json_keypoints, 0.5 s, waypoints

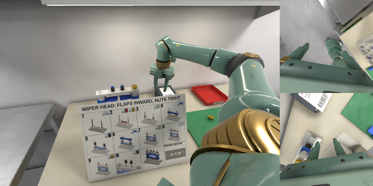R 390 -554 206, 0 0 -100, -99 -17 0, 44. L 425 303 402, 0 0 -100, 0 -100 0, 110. Base. Head -49 35. Camera 106 -66 567, 54 -61 -58, -75 -66 0
{"right": {"points": [390.6, -554.7, 325.7, 421.8, -548.7, 205.7, 358.9, -559.5, 205.8]}, "left": {"points": [424.6, 303.3, 521.6, 424.6, 238.4, 401.6, 424.5, 368.4, 401.7]}, "base": [0.0, 0.0, 0.000], "head": [-0.850, 0.619]}

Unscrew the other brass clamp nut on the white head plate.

{"right": {"points": [506.0, -475.1, 366.2, 537.1, -466.0, 246.3, 475.3, -482.1, 246.1]}, "left": {"points": [424.5, 303.5, 521.6, 424.6, 238.5, 401.6, 424.5, 368.5, 401.6]}, "head": [-0.848, 0.620]}
